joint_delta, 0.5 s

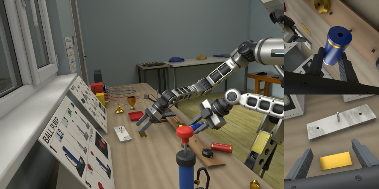R joints 36 34 -34 76 -164 52 39, 647 -339 41, 75 -16 -64, -21 -98 0, 80. L joints 57 18 -72 95 -137 54 -101, 501 -89 94, 44 -58 -69, 7 78 -62, 29. Torso joints 338. Base. Camera 994 579 463, -37 -90 -25, -91 40 -8

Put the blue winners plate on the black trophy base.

L465469566442506491632472
